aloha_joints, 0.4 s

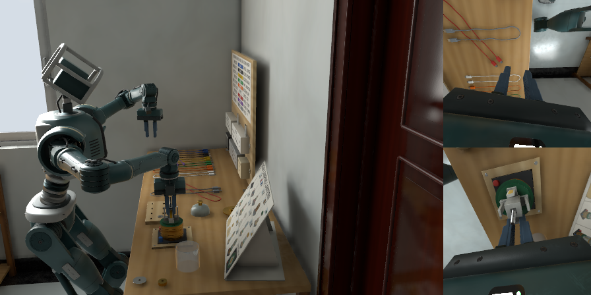R joints 90 64 -92 111 -91 88 -45, 422 -294 127, 0 0 -100, 100 3 0, 11. L joints 109 60 -81 123 112 -105 142, 340 231 281, 0 0 -100, -97 26 0, 27. Torso joints 370. Base. Camera 440 -1783 805, 11 95 -29, 99 -12 -1
[1.898, 1.049, -1.419, 2.155, 1.959, -1.839, 2.480, 0.24, 1.577, 1.122, -1.610, 1.942, -1.581, 1.539, -0.779, 0.10, 0.370, 0.000, 0.000, 0.000]

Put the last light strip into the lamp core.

[1.898, 1.049, -1.419, 2.155, 1.958, -1.839, 2.480, 0.24, 1.573, 1.122, -1.611, 1.941, -1.585, 1.535, -0.803, 0.06, 0.370, 0.000, 0.000, 0.000]
